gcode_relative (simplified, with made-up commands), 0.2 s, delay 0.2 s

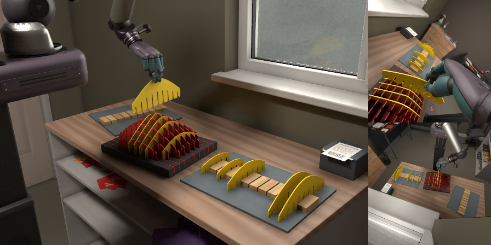R 497 116 283, 2 -15 -99, 14 -98 15, 0, tips 15 40 124, 24 53 125, 6 54 125, -10 43 56, -22 42 51. Base. Camera -290 -931 632, 61 70 -37, 74 -67 -4

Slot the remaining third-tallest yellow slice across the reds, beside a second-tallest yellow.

G91 G1 X-1.7 Y9.9 Z-16.2
